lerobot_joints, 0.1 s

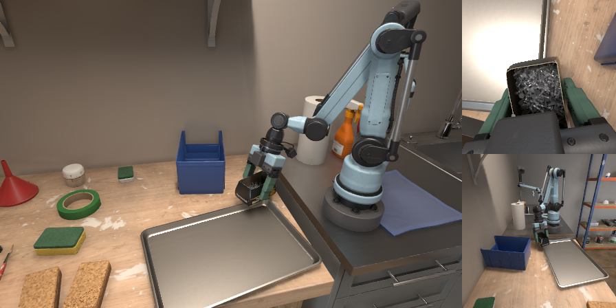R joints -5 6 154 20 81 -66, 262 95 65, 13 35 -93, 94 -35 0, 71. Camera -12 715 545, 44 -76 -48, -86 -51 3
{"j1.pos": -5.1, "j2.pos": 5.7, "j3.pos": 154.1, "j4.pos": 19.7, "j5.pos": 80.6, "j6.pos": -66.0, "grip.pos": 76}

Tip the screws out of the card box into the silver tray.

{"j1.pos": -14.1, "j2.pos": 0.1, "j3.pos": 153.0, "j4.pos": 14.8, "j5.pos": 73.2, "j6.pos": -42.5, "grip.pos": 73}
